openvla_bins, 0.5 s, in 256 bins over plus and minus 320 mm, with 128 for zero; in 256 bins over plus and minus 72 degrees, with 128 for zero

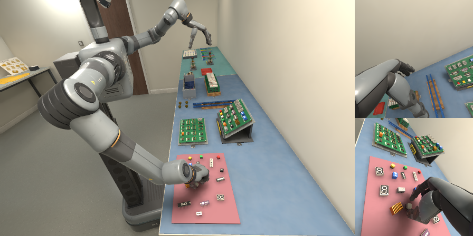R 85 278 691, 13 82 55, 70 -47 54, 10, tips 16 28 123, 25 65 125, 6 44 74, -13 40 66. L 132 -430 941, 12 82 56, -97 22 -11, 96, tips 17 13 122, 29 -106 123, 6 -107 125, -18 -107 121. Base. Camera 1509, -12 -82 -56

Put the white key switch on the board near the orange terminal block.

129 131 130 128 128 128 0 128 131 128 127 124 128 128 128 128 128 128 128 128 128 128 128 128 128 255 128 128 128 128 128 128 128 128 128 128 128 128 128 128 128
